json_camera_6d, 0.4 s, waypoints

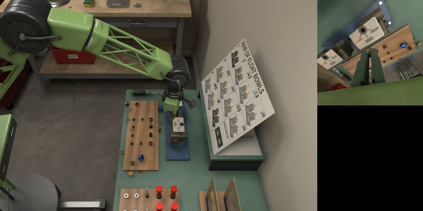R 58 48 1046, -1 67 74, -32 70 -64, 8. Base. Camera 1866, 1 -67 -75
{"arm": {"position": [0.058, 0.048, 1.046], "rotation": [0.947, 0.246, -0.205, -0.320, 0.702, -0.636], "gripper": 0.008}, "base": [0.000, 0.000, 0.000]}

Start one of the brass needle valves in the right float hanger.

{"arm": {"position": [0.099, 0.058, 1.047], "rotation": [0.963, 0.209, -0.172, -0.270, 0.714, -0.646], "gripper": 0.000}, "base": [0.000, 0.000, 0.000]}
